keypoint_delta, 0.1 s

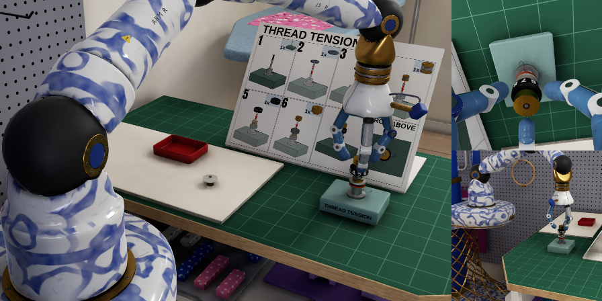R 258 444 931, 0 100 0, -93 0 -36, 42, tips 0 -29 147, 25 14 147, -25 15 147. Base. Camera 551, 1 42 91, 100 -2 0

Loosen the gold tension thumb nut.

R500500500495500499504500502t500503500i498499500m502499500 B500500500
